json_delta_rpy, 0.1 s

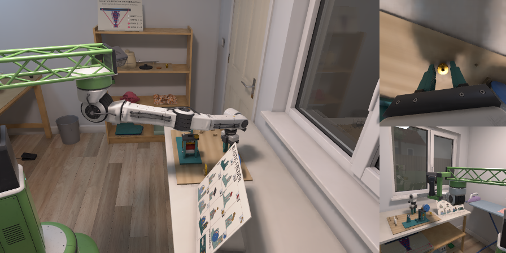R 977 -147 826, 1 -1 -100, 8 -100 1, 37. Base. Camera 109 -1098 1659, 47 74 -47, 85 -52 3

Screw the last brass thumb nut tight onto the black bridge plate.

{"arm": {"grip": 0.18}}
